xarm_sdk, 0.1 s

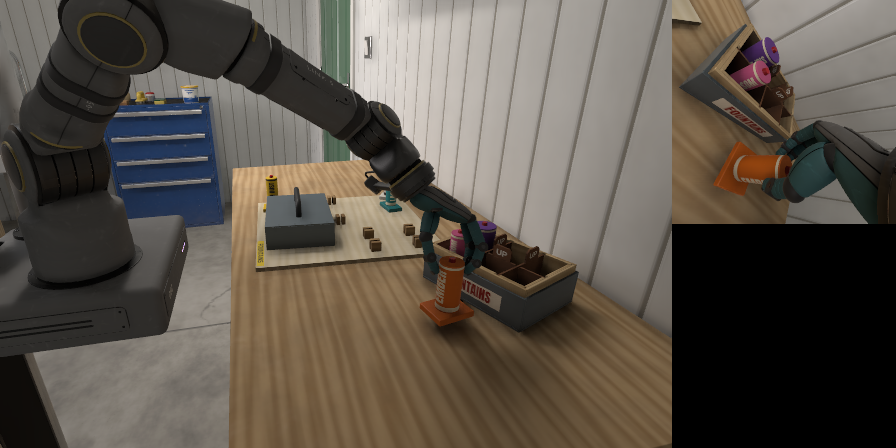R 572 -156 96, -7 -40 -91, 99 -16 0, 29, tips 13 17 104, 17 58 105, 3 58 106. Base. Camera 309 -610 370, 20 90 -39, 98 -22 -1
arm.set_servo_cartesian([572.2, -156.3, 95.8, 179.9, 24.2, 80.6])
arm.set_gripper_position(306)
arm.move_thumb(13.2, 16.8, 104.2)
arm.move_index(17.5, 58.5, 105.3)
arm.move_middle(2.9, 58.4, 105.9)
base.move(0.0, 0.0, 0.0)

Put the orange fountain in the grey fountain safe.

arm.set_servo_cartesian([580.6, -152.2, 151.0, 179.9, 24.6, 80.8])
arm.set_gripper_position(153)
arm.move_thumb(13.1, 22.1, 103.3)
arm.move_index(17.7, 56.0, 105.1)
arm.move_middle(3.1, 55.6, 105.5)
base.move(0.1, -0.1, 0.0)
